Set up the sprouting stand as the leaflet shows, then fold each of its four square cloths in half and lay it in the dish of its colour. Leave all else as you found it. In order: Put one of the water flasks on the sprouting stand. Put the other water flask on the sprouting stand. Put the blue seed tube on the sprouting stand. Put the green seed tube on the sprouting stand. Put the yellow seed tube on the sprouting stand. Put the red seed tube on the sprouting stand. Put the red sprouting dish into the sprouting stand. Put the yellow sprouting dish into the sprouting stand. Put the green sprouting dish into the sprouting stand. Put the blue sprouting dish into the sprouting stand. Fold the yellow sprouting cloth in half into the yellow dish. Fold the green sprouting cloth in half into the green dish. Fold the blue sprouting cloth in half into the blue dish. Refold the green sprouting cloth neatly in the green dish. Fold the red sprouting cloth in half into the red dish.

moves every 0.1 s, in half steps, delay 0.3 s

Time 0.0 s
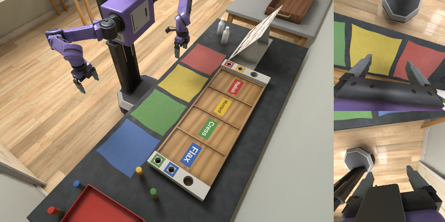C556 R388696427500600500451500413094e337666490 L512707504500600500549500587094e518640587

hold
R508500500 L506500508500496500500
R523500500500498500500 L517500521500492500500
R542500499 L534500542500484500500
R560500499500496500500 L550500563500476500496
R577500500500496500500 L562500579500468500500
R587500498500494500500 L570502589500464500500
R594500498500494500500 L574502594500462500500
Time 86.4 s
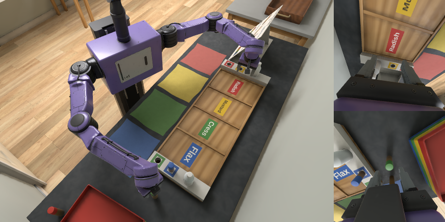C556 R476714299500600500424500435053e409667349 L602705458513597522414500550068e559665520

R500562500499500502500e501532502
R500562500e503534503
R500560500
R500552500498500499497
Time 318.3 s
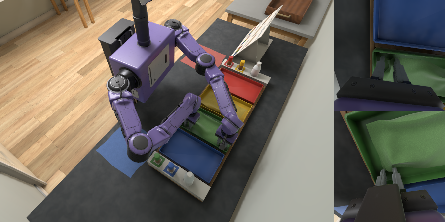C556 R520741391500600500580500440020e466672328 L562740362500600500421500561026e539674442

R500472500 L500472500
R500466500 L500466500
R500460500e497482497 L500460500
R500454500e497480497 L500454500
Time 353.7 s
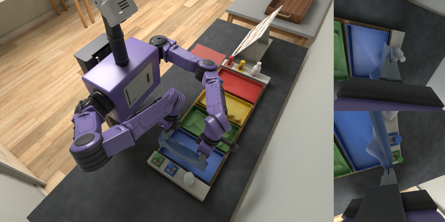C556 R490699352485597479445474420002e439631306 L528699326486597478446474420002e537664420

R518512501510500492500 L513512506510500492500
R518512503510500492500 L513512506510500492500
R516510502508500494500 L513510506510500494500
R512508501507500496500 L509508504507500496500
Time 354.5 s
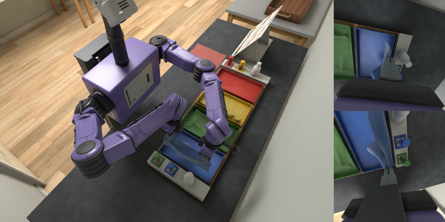C556 R495703352491599488444485418002e438636303 L532703327491599488444485418002e534662417

hold
hold
hold
hold
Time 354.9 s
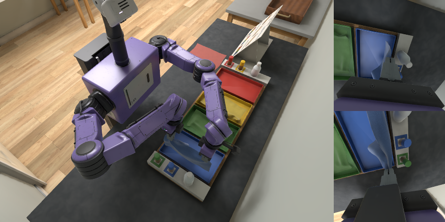C556 R495703353492599489444486418002e438636303 L532703327492599488444486418002e534661417

hold
R500500500501500502500
R500500500503500505500
R500500500506500508500 L501500498
R499500502508500510500 L502500499
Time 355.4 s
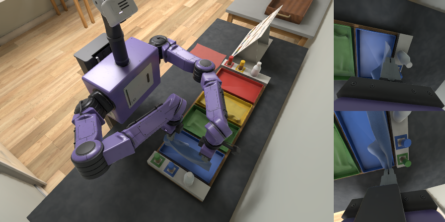C556 R495703352492599489444486418002e438636303 L532703327492599488444486418002e534661417

R498500501508500510500 L502498499
R498500501507500512500e509510498 L502498499
R498498501509500513500 L502498499
R498498501509500513500 L502500499501502498500
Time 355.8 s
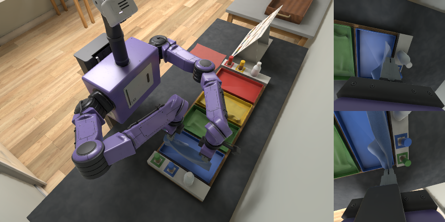C556 R495703352489599491445486418002e439636303 L532703327492599488444486418002e534661416

R498500501509500513500 L502500499
R498500501509500513500 L502500499
R498500501509500513500 L502498499
R499500502508502510500
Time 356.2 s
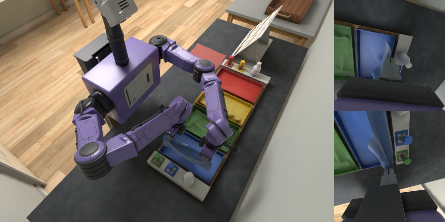C556 R495703353482598496446486417002e440638303 L533703327492599488444486418002e533661416

R499500502506500508500
R499500502505500505500
hold
hold
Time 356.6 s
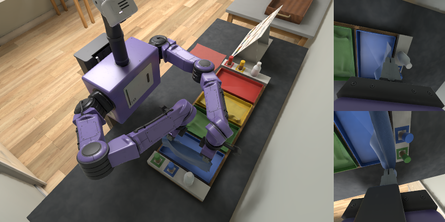C556 R494703353475597500447487416002e441638303 L533703327492599489444486418002e533661416

hold
hold
hold
hold
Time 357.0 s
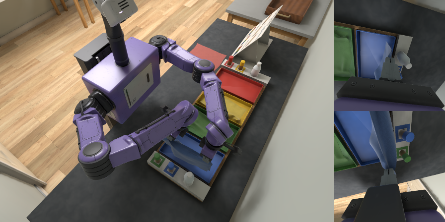C556 R494703353473596502447487416002e442638303 L533703326492599489444486418002e533661416

hold
hold
hold
hold
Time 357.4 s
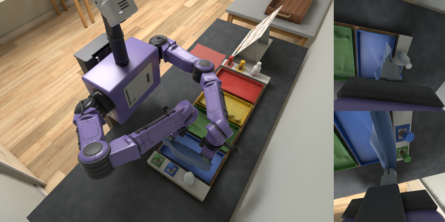C556 R494703353473596502447487416002e442639303 L533703326492599489444486418002e533661416

hold
hold
hold
hold
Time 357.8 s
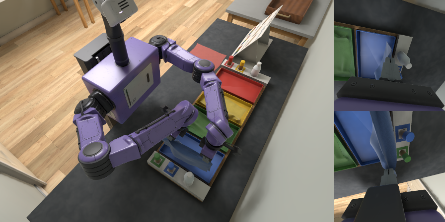C556 R494703353473596502447487416002e442638303 L533703326492599489444486418002e533661416

R499504498499502502500 L501504498
R495508497 L499510496
R493516494 L496516493
R492522492499500502500 L494522490
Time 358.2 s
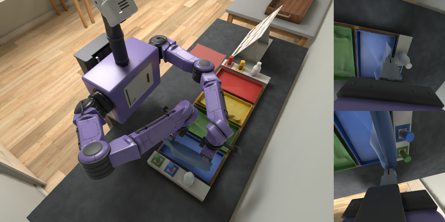C556 R494703353473596502447487416002e442638303 L533703326492599489444486418002e533661416

R492528490 L492526490500498500500
R492530490 L494530490
R494532490e500524492 L494534490498498501500
R495534495e502524492 L498534493
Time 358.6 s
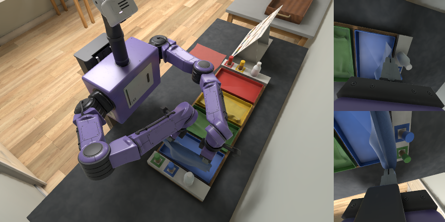C556 R494705352472596502447486417002e441639303 L533705326492599489444486418002e532662415

R500534500498500501500e509522496 L498534499
R503534505 L503532505498500501500
R507532512 L507530512
R510528515498500501500 L512528516495500503500
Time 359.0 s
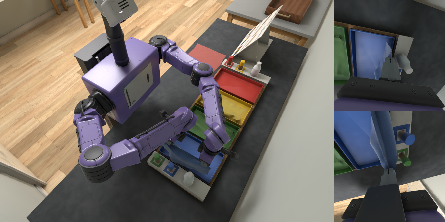C556 R493710351471596502447486416002e441642301 L532710324492599488445486418002e531665414

R511526520498498501500 L513526520
R513524522498498501500 L513524520
R513524522498498501500 L515524523498502501500
R515522523498500501500 L517524523498502501500
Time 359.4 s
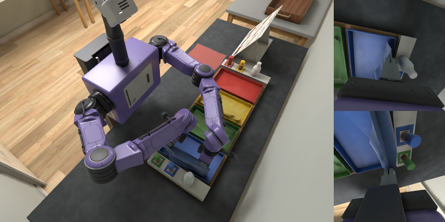C556 R493715352471596501447484417002e444645302 L532715325491599487445484418002e534668416

R515522523498500501500 L515522523
R515522523498500501500e533514517 L515522523497500503500
R515522523498500501500e533516517 L515522523
R515522523498500501500e531516516 L515522521497500503500
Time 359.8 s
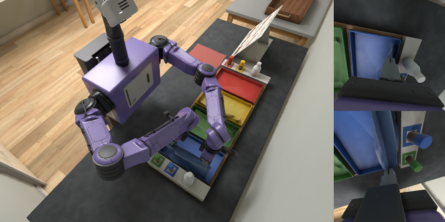C556 R496719355470595499448482416002e449646305 L535719329490598485445482419002e537672421

R515522523498500501500e530512518 L515522523498500501500
R515524523498498501500e530512520 L515522521498500501500
R515522523498498501500e530514520 L515522523496500501500
R515522523498498501500 L515524523
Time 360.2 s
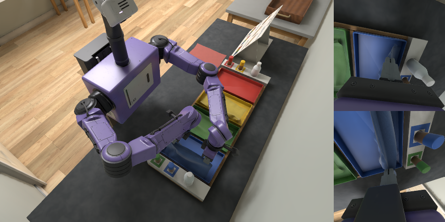C556 R498723359469595497448480417002e455648307 L537723332489598484445480419002e540675425

R515522523498500501500 L515522523498500501500
R513522522498500501500 L517522523498500501500
R513524522498500501500 L515522521497500503500
R513524522498500501500 L515522521
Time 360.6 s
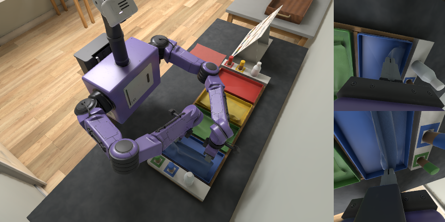C556 R501727362467594495450478416002e459650311 L539727336488598482445478419002e543678430

R515524523498500501500 L515522523498500501500
R515522523498500501500 L515524523498500501500
R515522523498500501500 L515524523
R515522523e522520520 L515524521498500501500
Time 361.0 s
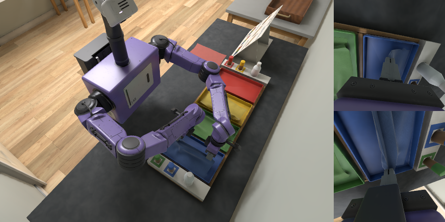C556 R503730366467594494450477417002e464652314 L542730339487597480445476420002e545680434

R515524523 L515524521
R513524520 L515524521
R511522520 L513520520
R510520517498500499500 L512518518
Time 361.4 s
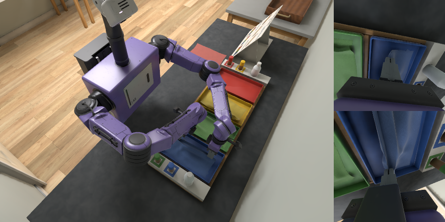C556 R505734369466594492450475417002e468654318 L544734343486597479446475420002e546683438

R509514515 L509514515
R508510510 L506512510
hold
hold
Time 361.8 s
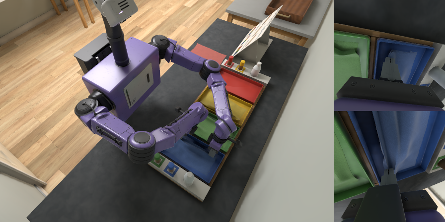C556 R508738373465594492450475417002e471657321 L547738346486597479446474420002e547685441

hold
hold
R498494499502498501500 L500492500
R498488499 L500484500498502501500
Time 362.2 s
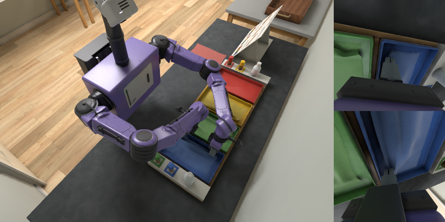C556 R509739374466594491450474417002e472657323 L547739347486597479446474420002e547685442

R498476499 L501474498
R498468499e493486494 L501468498
R499460498 L499462498500500500500
R499458498 L499458498
R499456498 L499454498
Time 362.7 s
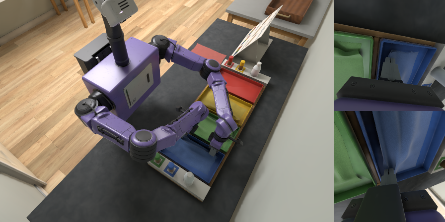C556 R508738374466594492451475417002e472656322 L547737347485596478445474420002e548685443

R498454499 L499454498
R498454499 L500454500
R498454499502500499500e489476495 L500454500502500499500
R500454500e489482493 L500454500
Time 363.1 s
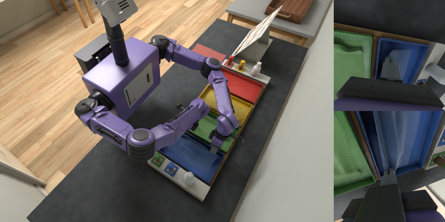C556 R508731373466594492451475416002e471653322 L547731347485596478446474420002e548681442

R499454502502502499500 L500454500
R499454502 L500454500502500499500
R499456502502502499500 L501454502
R501454502 L501454502502500499500
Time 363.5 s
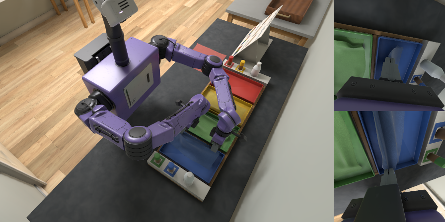C556 R508724373467594493451476416002e469648321 L547724347486597479445474420002e549677442

R501456502 L503454503e501480498
R504456507502500501500 L505456505502500499500
R507458512502500499500 L508456510
R511460520e503484513 L512460518503500497500
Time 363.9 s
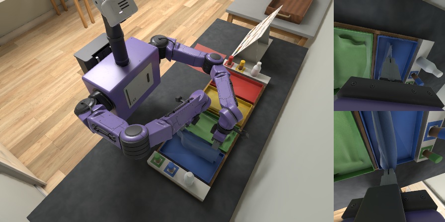C556 R508716374467594494450477416002e467644321 L547716347486597480445476420002e549673441

R513464522502502499500e505488514 L515464523
R515468523 L515470523
R515474523 L515476523502502499500
R512482518 L512480518
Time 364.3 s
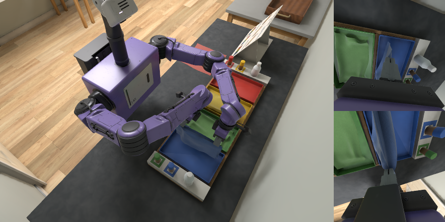C556 R509709375468595495450479416002e466640322 L548709348487597481445477420002e549669441

R507486512 L509486513
R504492507 L504492507
L501496502
hold
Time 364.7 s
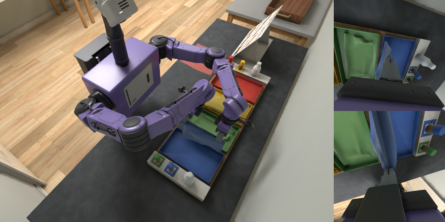C556 R512705379468595496449479416002e468638325 L551705352488598482445479420002e550666444

hold
hold
hold
hold
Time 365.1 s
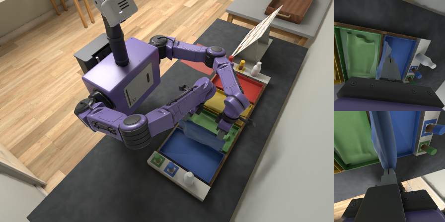C556 R512704379468595496449479416002e468638326 L551704353488598483444479420002e551666445

hold
hold
hold
hold
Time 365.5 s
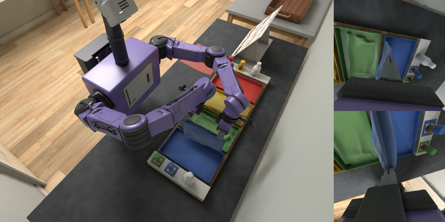C556 R512704379468595496449479416002e468638326 L551704353488598483444479420002e551666445

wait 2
R499504502502500499500 L502504501500498500500
R501510504 L501510502
R502516507 L503516505
R504522507 L502522507
R503526505 L502526507
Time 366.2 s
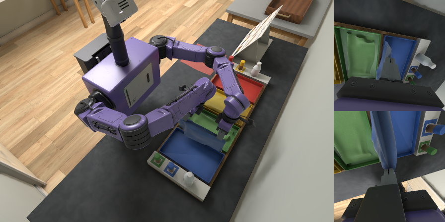C556 R512704380469595496449480416002e468638326 L551704353488598483445479419002e551666445

R499530502e507522496 L499530502
R495530495 L497530495
R490528489 L492528490
R488524482 L488524482
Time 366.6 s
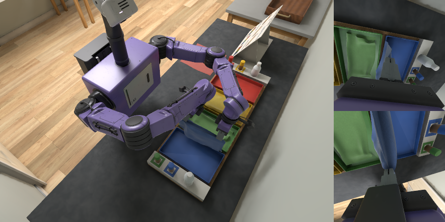C556 R513708381469595497449480416002e469639326 L552707354488598483445479419002e551668446

R485518479 L485518479
R483514477 L483514477
R481510476 L482510475
R482508475e484508475 L482510473
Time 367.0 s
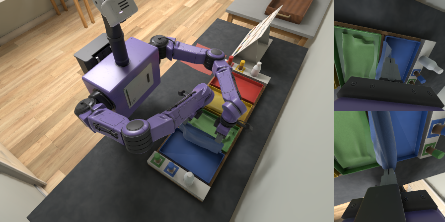C556 R512712379469595497449481416002e469642324 L551712352488598483445479419002e551670445

R482508475 L482508473
R482510475 L482510475
R482512475 L482510475
R481514476 L481512476
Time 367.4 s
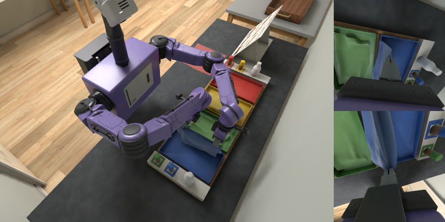C556 R509714375469595497449481416002e467643321 L548714348488598483445479419002e549671441

R482514475 L484514475
R482514475 L484516475
R484514475 L484516475
R483514477e483512479 L484514475
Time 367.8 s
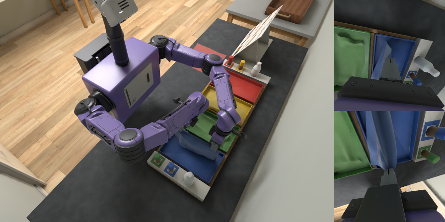C556 R506716371469595497449481416002e464644317 L545715344488598483445479419002e548671437

R483516477e483514479 L483514477
R483518479e483514479 L483516477
R483518479e484512481 L485518477
R485522479 L487522480
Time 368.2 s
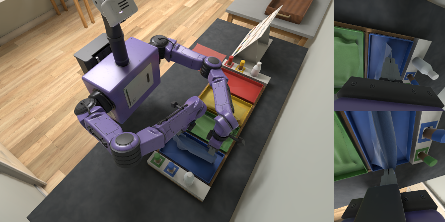C556 R503718367469595497449481416002e461645314 L542718340488598483445479419002e546673433

R486522482 L488524482
R488524482 L488524482
R488524482 L488524482
R488524482 L488524482
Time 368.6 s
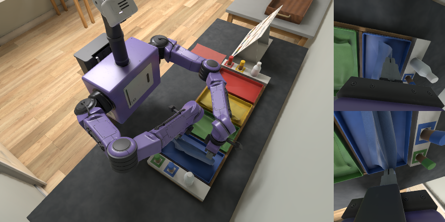C556 R501721363469595497449481416002e458647310 L540721337488598483445479419002e544674430

R486526482 L486526482
R486526484 L488526482
R488526484e489520487 L488526482
R490526485e489520487 L490526485
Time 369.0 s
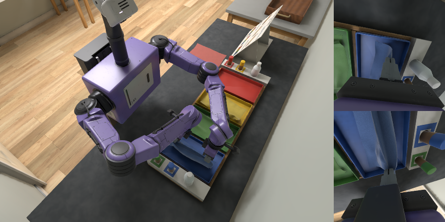C556 R499725360469595497449481416002e456649308 L538725334488598483445479419002e542676427

R490528485e489522487 L491526485
R491528487 L491528487
R491530487 L491530487
R492530490 L492530490
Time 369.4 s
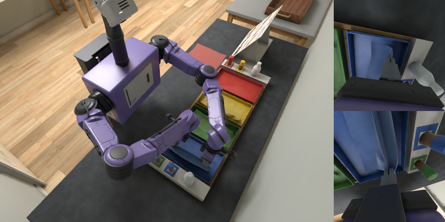C556 R497730358469595497449481416002e455652306 L536730331488598483445479419002e540678425

R492530490 L492528490
R492526492 L494526490
R494522492 L496524491
R495518495 L496518493
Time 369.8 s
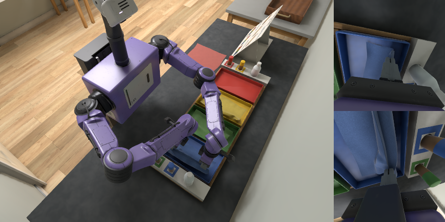C556 R496734356469595497449481416002e453655305 L534734329488598483445479419002e537680422

R497514495 L497512495
L499506498
hold
hold
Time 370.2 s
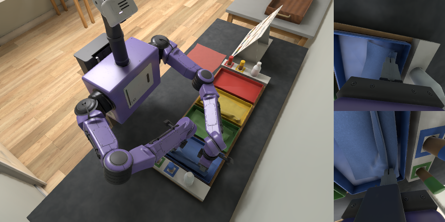C556 R495738354469595497449481416002e453656304 L534738328488598483445479419002e536682421

hold
R499494502498500501500 L499496502
R501486502e503496503 L499488502
R501478504496500501500e501488502 L501478504498500499500
R503470505e503486505 L503470505
R503464505498500501500e504478507 L505464505
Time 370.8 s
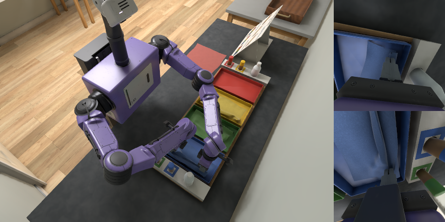C556 R495739354469595497449480416002e453657304 L534739327488598483445479419002e535682421

R505460505497500503500e504474507 L503460505498502501500
R505458505 L505458505
R503458505497498503500 L503458505495500503500
R501458504 L503458503
